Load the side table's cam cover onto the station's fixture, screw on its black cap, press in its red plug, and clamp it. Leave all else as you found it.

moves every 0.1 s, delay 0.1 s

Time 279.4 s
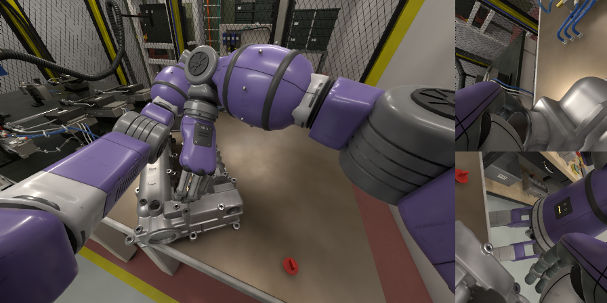C539 R475565304454589497527511404054t515511625i521582627m504579626r487580623e540522280 L443571407459590487526498404058t521488625i522415625m504416626r487418621e449548321 E526539

R507500496499499498500m500505500r500505499 L500511503501499502500
R506500496498499499500 L501510503
R506500496498499499500 L501507502
R505499496 L501504501502500502500
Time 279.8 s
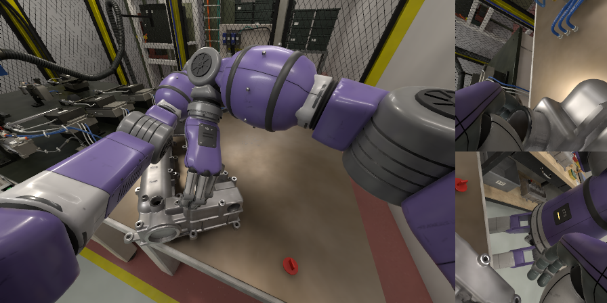C539 R478565303456590495529509405064t514507624i521586626m504587625r487587622e542523280 L442577409457589486527498404057t520488625i522416625m504416626r487417622e451547321 E526539

R503499497 L500502500
hold
hold
hold
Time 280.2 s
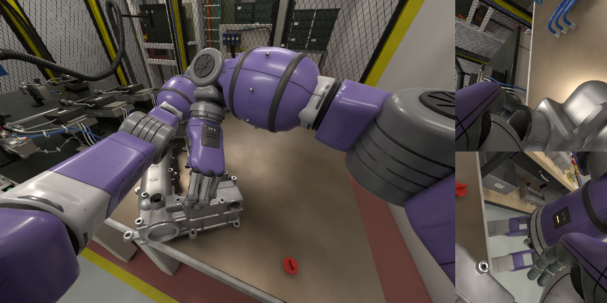C539 R479565302457590494529507405064t514507624i521586626m504587625r487587621e542523280 L442580410456589486527498404057t520488625i522416625m504416626r487416622e451548321 E526539

hold
R500499498 Lt501453485
R500499497
R500498497
hold
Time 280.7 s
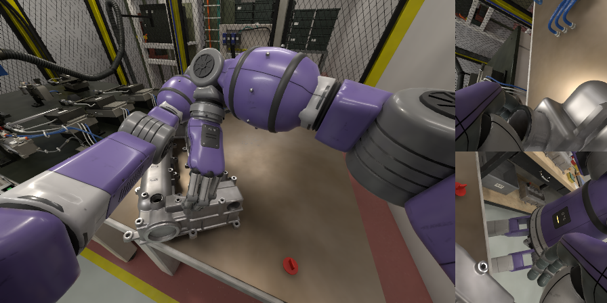C539 R479565302457590494529507405064t514507624i521586626m504587625r487587621e543523280 L442580410456589486527498404057t520488625i522416625m504416626r487416622e451548321 E526539

hold
hold
R499503499499500502500
R498507499497499505500 L500500500t501464491i499524496m500514497r500506500
R497510498497499506500 Lt500487499i499508500m500505500r500502500
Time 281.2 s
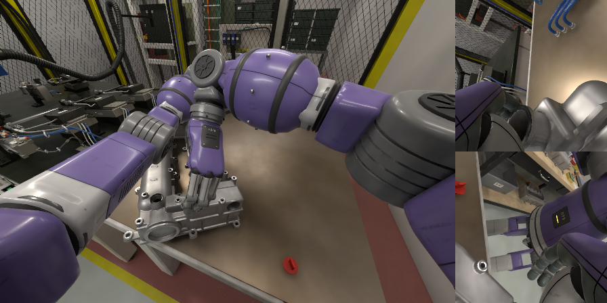C539 R478566302455589493529507405064t514507624i521586626m504587625r487587621e543523280 L442580410456589486527498404057t520488625i522416625m504416626r487417622e451548321 E526539

R497510498497500507500 Lt500501500i500499500m500499500r500499500
R498509499497500506500 L501498500i500499500m500499500r500499500
R499507499497499505500 L501497499t500501500i500498500m500498500r500498500
Lt500501500i500498500m500498500r500498500
